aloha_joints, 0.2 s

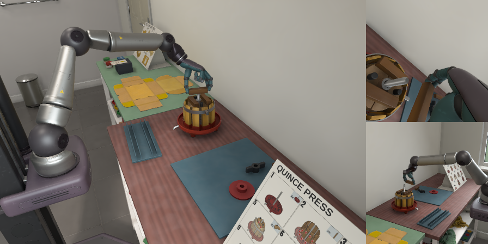R joints -52 46 -50 68 -2 53 26, 659 144 233, -8 -37 -92, 98 -22 0, 79, tips 15 2 125, 24 96 126, 7 97 125, -10 42 56, -22 42 51. Torso joints 656. Base. Camera 210 -824 736, 30 79 -53, 92 -39 -5
[-0.901, 0.806, -0.873, 1.195, -0.036, 0.921, 0.447, 0.83, 0.015, 0.002, 0.125, 0.024, 0.096, 0.126, 0.007, 0.097, 0.125, -0.010, 0.042, 0.056, -0.022, 0.042, 0.051, 0.656, 0.000, 0.000, 0.000]

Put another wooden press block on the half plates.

[-0.876, 0.842, -0.811, 1.032, -0.020, 0.979, 0.389, 0.67, 0.016, 0.014, 0.125, 0.023, 0.089, 0.127, 0.006, 0.093, 0.126, -0.011, 0.042, 0.056, -0.021, 0.042, 0.051, 0.656, 0.000, 0.000, 0.000]
